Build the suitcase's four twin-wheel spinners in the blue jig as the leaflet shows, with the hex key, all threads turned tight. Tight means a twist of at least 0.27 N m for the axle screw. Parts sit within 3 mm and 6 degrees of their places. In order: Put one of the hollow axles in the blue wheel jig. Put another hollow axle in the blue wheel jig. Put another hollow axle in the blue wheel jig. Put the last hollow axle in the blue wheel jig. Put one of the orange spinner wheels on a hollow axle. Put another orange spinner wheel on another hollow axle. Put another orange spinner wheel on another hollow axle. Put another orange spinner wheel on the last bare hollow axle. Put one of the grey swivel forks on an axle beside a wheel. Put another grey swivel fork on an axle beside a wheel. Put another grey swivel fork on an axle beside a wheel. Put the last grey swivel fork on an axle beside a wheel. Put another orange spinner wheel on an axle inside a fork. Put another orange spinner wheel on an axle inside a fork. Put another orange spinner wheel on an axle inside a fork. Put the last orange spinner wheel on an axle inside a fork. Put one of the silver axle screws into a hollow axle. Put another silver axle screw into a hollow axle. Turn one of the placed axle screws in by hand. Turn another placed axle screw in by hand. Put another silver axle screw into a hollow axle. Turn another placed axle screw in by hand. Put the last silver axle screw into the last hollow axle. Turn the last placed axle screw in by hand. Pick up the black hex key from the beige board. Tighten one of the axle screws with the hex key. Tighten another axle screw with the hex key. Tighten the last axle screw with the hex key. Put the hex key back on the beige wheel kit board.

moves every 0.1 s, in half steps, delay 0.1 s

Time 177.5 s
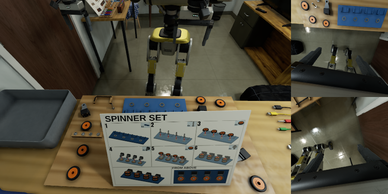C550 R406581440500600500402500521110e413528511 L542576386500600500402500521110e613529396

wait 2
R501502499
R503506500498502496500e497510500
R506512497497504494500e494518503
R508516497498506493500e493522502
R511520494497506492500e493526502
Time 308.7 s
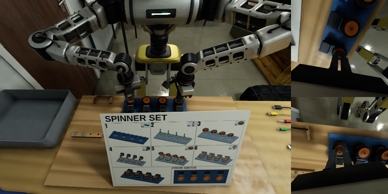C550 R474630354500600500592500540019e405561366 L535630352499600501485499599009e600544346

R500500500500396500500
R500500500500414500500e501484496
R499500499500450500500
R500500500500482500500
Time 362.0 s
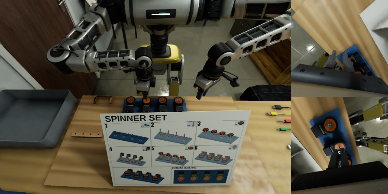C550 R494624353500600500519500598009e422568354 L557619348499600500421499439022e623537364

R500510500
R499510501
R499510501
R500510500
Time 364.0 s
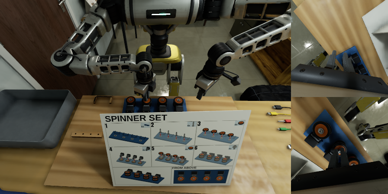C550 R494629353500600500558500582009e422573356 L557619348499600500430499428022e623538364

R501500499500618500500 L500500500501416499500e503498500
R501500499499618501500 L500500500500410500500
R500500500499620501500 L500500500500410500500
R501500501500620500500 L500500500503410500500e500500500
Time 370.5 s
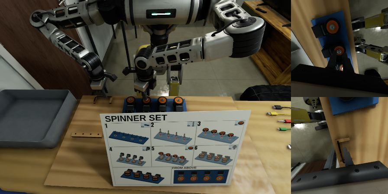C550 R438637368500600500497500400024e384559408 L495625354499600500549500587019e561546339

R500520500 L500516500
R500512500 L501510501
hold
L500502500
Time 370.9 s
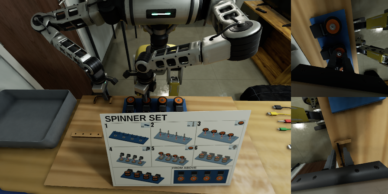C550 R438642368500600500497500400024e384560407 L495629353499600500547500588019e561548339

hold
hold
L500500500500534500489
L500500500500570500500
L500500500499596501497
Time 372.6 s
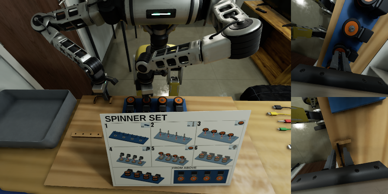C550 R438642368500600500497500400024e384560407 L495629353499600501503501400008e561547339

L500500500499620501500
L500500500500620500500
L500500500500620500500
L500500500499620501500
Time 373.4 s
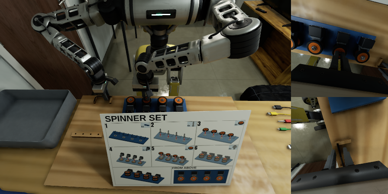C550 R438642368500600500497500400024e384561407 L495629353500600501401499515008e560547339

L500500500500620500500
L500500500499620501500
L500500500499616501500
L500500500500604500500e497496500
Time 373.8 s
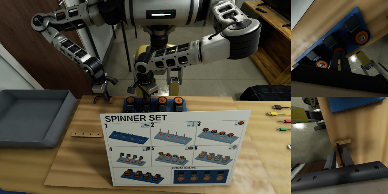C550 R438642368500600500497500400024e384561407 L495629353500600501449499586008e560547339

L500500500500586500500
L500500500500550500500
L500500500500518500500
hold
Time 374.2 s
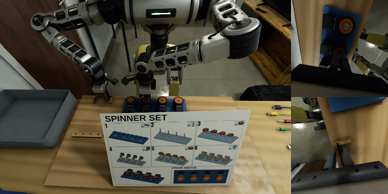C550 R438642368500600500497500400024e384560407 L495629353500600501505499600008e560547339

hold
L500500500500466500511
L500500500500430500500
L500500500500404500500
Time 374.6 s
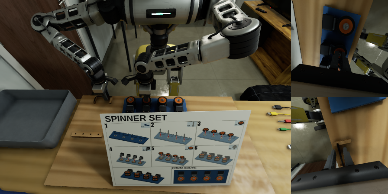C550 R438642368500600500497500400024e384560407 L495629353500600500499500600016e560547339

L500500500501390499500e500498500
L500500500501382499500
L500500500500380500500
L499500501500380500500
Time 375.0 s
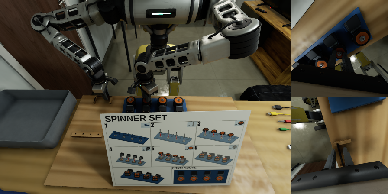C550 R438642368500600500497500400024e384560407 L495629353500600501429500571019e560547339

L500500500501380499500e503498500
L500500500501382499500
L500500500500382500500
L500500500500380500500
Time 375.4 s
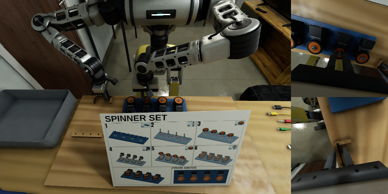C550 R438642368500600500497500400024e384561407 L495629353500600501400500491019e560547339

L500500500500380500500
L500500500501380499500e500496500
L500500500501380499500
L500500500500382500500
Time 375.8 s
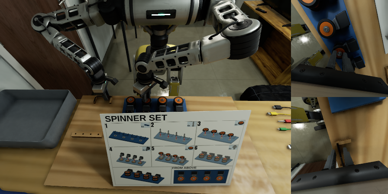C550 R438642368500600500497500400024e384561407 L495629353499600501443501418019e560547339

L500500500500382500500
L500500500500380500500
L500500500501380499500
L500500500501382499500
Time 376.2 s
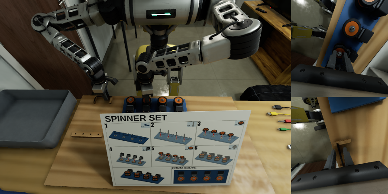C550 R438642368500600500497500400024e384561407 L495629353499600500527501404019e561547339

L500500500500380500500e500496500
L500500500500380500500
L499500501501382499500
L500500500501382499500
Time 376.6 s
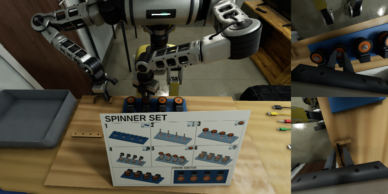C550 R438642368500600500497500400024e384561407 L495629353499600500591501459019e561547339

L500500500501380499500e497498500
L500500500500380500500
L500500500500382500500
L501502501501396499500
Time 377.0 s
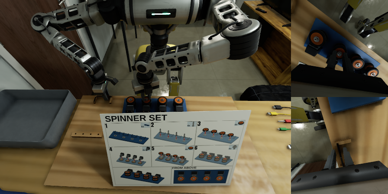C550 R438642368500600500497500400024e384560407 L495629353500600500590500544019e560547339

L500500500501414499500
L500500500500450500500
L500500500500482500500
hold
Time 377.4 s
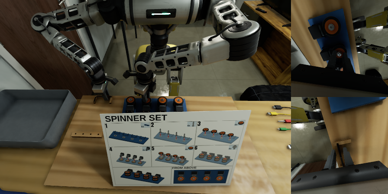C550 R438642368500600500497500400024e384560407 L495629353500600500550500586019e560548339

hold
L500500500500534500488
L500500500499570501500
L500500500499598501500
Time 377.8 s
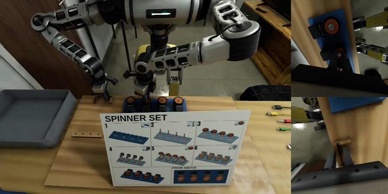C550 R438642368500600500497500400024e384560407 L495629353500600500555500583009e560548339

L500500500499612501500e496490502
L500500500500618500500
L500500500500618500500
L500500500499620501500
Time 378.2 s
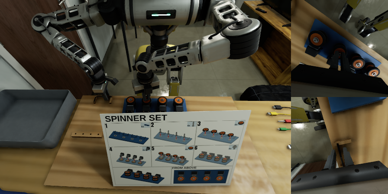C550 R438642368500600500497500400024e384561407 L495629353500600500598500521008e560547339

L500500500499620501500
L500500500499620501500
L500500500499620501500
L499500501499620501500e500496500
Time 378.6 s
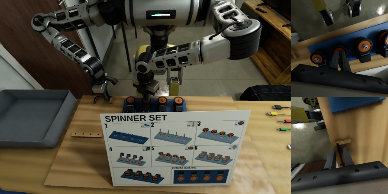C550 R438642368500600500497500400024e384561407 L495629353499600500578501438008e561547339

L499500501500618500500
L500500500500618500500
L500502500500620503500
L500502500500620503500
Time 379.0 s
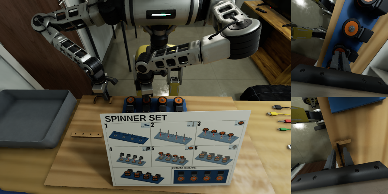C550 R438642368500600500497500400024e384561407 L495629353499600501503501400008e560547339

L500502500500620500500e497496500
L500502500500620500500
L500502500499620501500
L500502500499618501500
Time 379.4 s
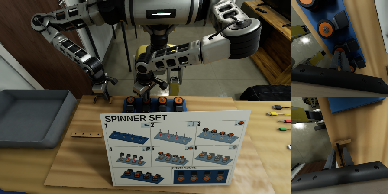C550 R438642368500600500497500400024e384561407 L495629353500600501425501434008e560547339

L500502500500618500500
L500502500500620500500
L500502500499620501500
L500502500499620501500
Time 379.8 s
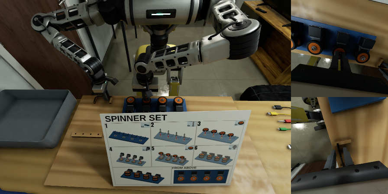C550 R438642368500600500497500400024e384561407 L495629353500600501401500515008e560547339

L500502500500620500500e497496500
L500502500500620500500
L500502500499616501500
L500502500499604501500
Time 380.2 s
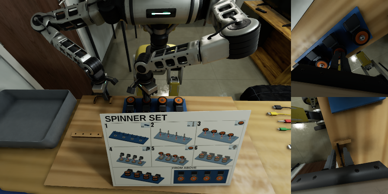C550 R438642368500600500497500400024e384560407 L495629353501600501449500586008e560547339

L500502500500586500500
L500500500500550500500
L500500500500518500500
hold
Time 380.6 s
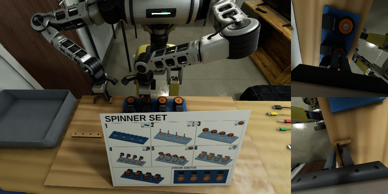C550 R438642368500600500497500400024e384560407 L495629353500600500507500600008e560547339

hold
L500500500500466500511
L500500500500430500500
L500500500501402499500e500500500
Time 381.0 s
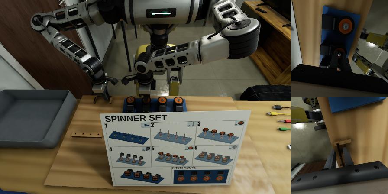C550 R438642368500600500497500400024e384560407 L495629353500600500500500600019e560547339

L500500500501388499500
L500500500500382500500
L500500500500382500500e503498500
L500500500500382500500
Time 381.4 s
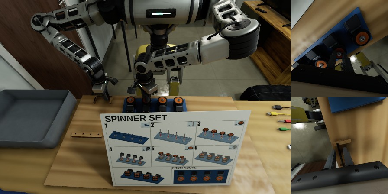C550 R438642368500600500497500400024e384560407 L495629353500600501429500571019e560547339

L500500500501380499500
L500500500501380499500
L500502500500380500500
L500500500500380500500e503496500
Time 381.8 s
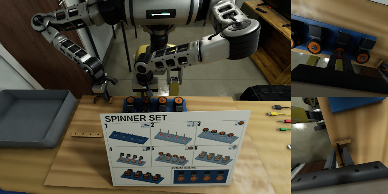C550 R438642368500600500497500400024e384561407 L495630353500600501400500491019e560547339

L500500500500382500500
L500500500500382500500
L500500500501380499500
L500500500501380499500
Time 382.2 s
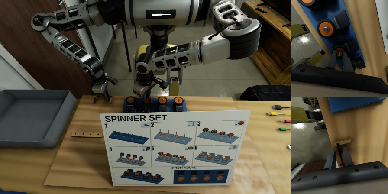C550 R438642368500600500497500400024e384561407 L495630353499600501443500418019e560547339

L500500500500380500500e500496500
L500500500500382500500
L500500500500382500500
L500500500500380500500
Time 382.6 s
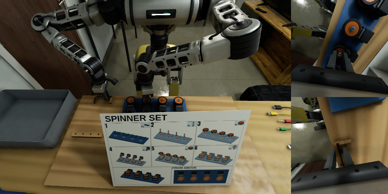C550 R438642368500600500497500400024e384561407 L495630353499600501526501404019e560547339

L500500500501380499500
L500500500501380499500e497500500
L500500500500380500500
L500500500500382500500
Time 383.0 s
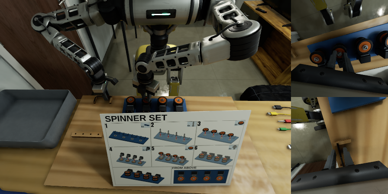C550 R438642368500600500497500400024e384561407 L495630353499600500591501459019e561548339

L500500500501382499500
L500500500501380499500e497500500
L500500500500382500500
L500500500500396500500
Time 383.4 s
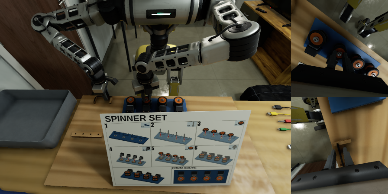C550 R438642368500600500497500400024e384561407 L495630353500600500590500544019e560548339

L500500500500416500500
L500500500500450500500
hold
L500500500
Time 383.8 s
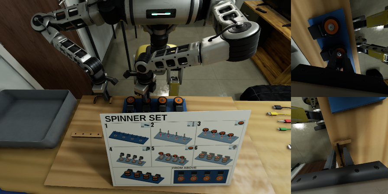C550 R438642368500600500497500400024e384561407 L495630353500600499549500587019e561549339

L500500500500500500500
hold
hold
L500500500500534500489
L500500500500570500500
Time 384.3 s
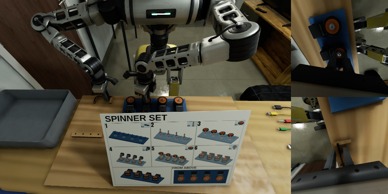C550 R438642368500600500497500400024e384561407 L495630353500600500548500588019e561549339

L500500500500596500500
L500500500500610500497e493490502
L500500500500618500500
L500500500497620500500
